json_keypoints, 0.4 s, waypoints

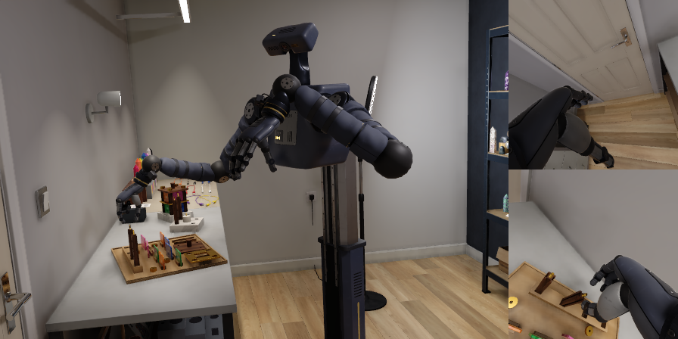R 556 -422 187, 0 0 -100, 99 -16 0, 17, tips 15 24 125, 15 70 126, 6 43 74, -10 40 66, -21 40 59. L 457 319 436, 0 0 -100, -100 0 0, 96, tips 15 12 123, 21 -106 124, 4 -106 125, -13 -107 122, -28 -104 102. Base. Camera 1071 1307 625, -52 -84 -16, -84 54 -6
{"right": {"points": [556.1, -422.2, 307.0, 537.7, -419.1, 187.0, 574.5, -425.2, 187.0], "thumb": [15.1, 24.1, 124.5], "index": [15.4, 69.6, 125.6], "middle": [6.4, 43.2, 74.4], "ring": [-10.0, 40.2, 66.1], "little": [-21.1, 39.5, 59.3]}, "left": {"points": [457.0, 318.9, 555.8, 398.6, 319.2, 436.0, 514.6, 319.3, 435.6], "thumb": [15.0, 12.0, 123.1], "index": [21.1, -105.7, 124.2], "middle": [4.0, -106.2, 125.3], "ring": [-12.6, -106.9, 121.5], "little": [-28.2, -104.4, 102.2]}, "base": [0.0, 0.0, 0.000]}

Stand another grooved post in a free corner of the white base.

{"right": {"points": [557.0, -423.1, 257.4, 538.8, -420.3, 137.4, 575.5, -425.7, 137.4], "thumb": [15.2, 24.0, 124.5], "index": [15.4, 69.6, 125.5], "middle": [6.4, 43.2, 74.5], "ring": [-10.0, 40.1, 66.1], "little": [-21.7, 39.6, 58.9]}, "left": {"points": [457.3, 319.2, 555.6, 398.9, 319.4, 435.8, 514.9, 319.5, 435.4]}}
